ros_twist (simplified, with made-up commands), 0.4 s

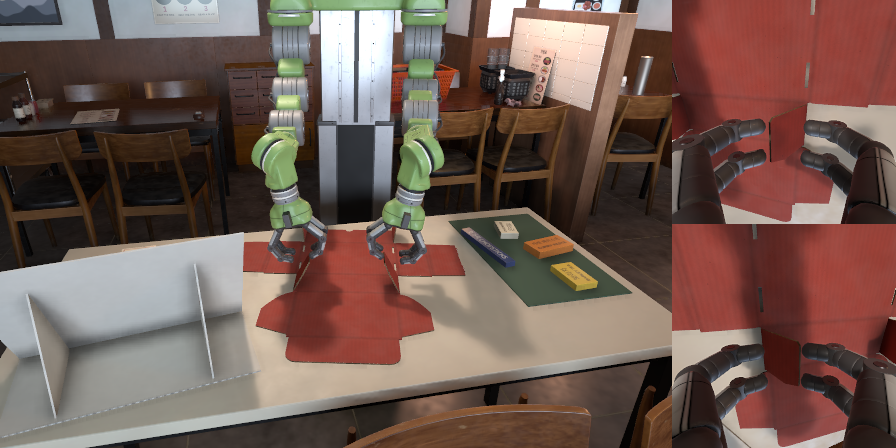R 662 -117 61, 1 21 -98, 1 98 21, 36, tips 18 -27 131, 18 26 131, -18 26 131, -18 -26 131. L 663 86 62, 1 -22 -98, 1 98 -22, 37, tips 18 27 131, 18 -26 131, -18 -26 131, -18 26 130. Base. Camera 1633 5 622, -90 -4 -44, -4 100 -1

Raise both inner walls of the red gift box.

right_twist: {linear: {x: -0.107, y: -0.183, z: 0.005}, angular: {x: -0.01, y: 0.01, z: 0.00}}
right_gripper: {position: 0.036}
right_thumb: {thumb_x: 0.000, thumb_y: 0.000, thumb_z: 0.000}
right_index: {index_x: 0.000, index_y: 0.000, index_z: 0.000}
right_middle: {middle_x: 0.000, middle_y: 0.000, middle_z: 0.000}
right_ring: {ring_x: 0.000, ring_y: 0.000, ring_z: 0.000}
left_twist: {linear: {x: -0.104, y: 0.185, z: 0.004}, angular: {x: 0.02, y: 0.00, z: 0.00}}
left_gripper: {position: 0.036}
left_thumb: {thumb_x: 0.000, thumb_y: 0.000, thumb_z: 0.000}
left_index: {index_x: 0.000, index_y: 0.000, index_z: 0.000}
left_middle: {middle_x: 0.000, middle_y: 0.000, middle_z: 0.000}
left_ring: {ring_x: 0.000, ring_y: 0.000, ring_z: 0.000}
cmd_vel: {linear: {x: 0.000, y: 0.000}, angular: {z: 0.000}}
